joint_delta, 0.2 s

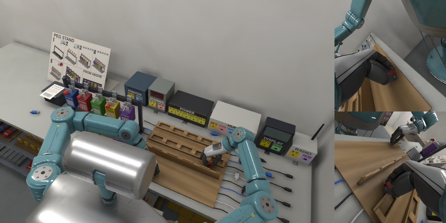R joints 85 39 -63 73 108 -91 -75, 553 -205 28, 0 0 -100, -30 95 0, 11, tips 15 33 124, 21 59 125, 4 58 125. L joints 95 37 -86 120 96 -57 -20, 390 28 27, -1 0 -100, 16 99 0, 11, tips 15 -35 124, 22 -60 125, 4 -60 125. Torso joints 201. Base. Camera -101 -234 948, 67 26 -70, 40 -91 5

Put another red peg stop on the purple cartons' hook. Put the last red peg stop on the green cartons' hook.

R515500507503506485514489t500507498i500495498m500498499 L517499515502521485507489t500494498i500503499m500503499 B500500500
